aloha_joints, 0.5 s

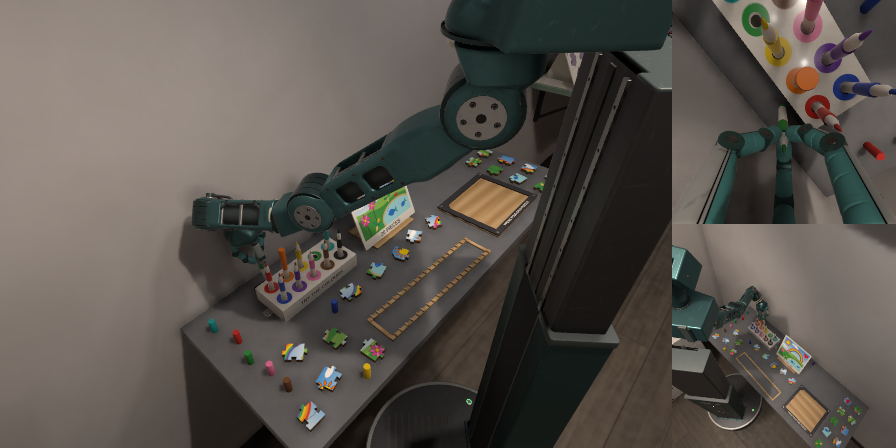R joints 12 45 37 -47 -90 -84, 545 -195 110, -11 -10 -99, 26 96 -13, 6, tips 0 -12 151, 9 5 152, -10 6 152. Torso joints 786. Base. Camera 204 564 873, 12 -76 -64, -99 -11 -7
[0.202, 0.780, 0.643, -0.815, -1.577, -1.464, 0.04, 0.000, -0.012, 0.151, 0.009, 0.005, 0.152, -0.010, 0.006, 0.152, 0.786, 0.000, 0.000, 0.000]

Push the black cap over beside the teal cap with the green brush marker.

[0.152, 0.771, 0.672, -0.789, -1.592, -1.434, 0.00, 0.000, 0.000, 0.145, -0.004, -0.006, 0.142, 0.003, -0.005, 0.143, 0.786, 0.000, 0.000, 0.000]
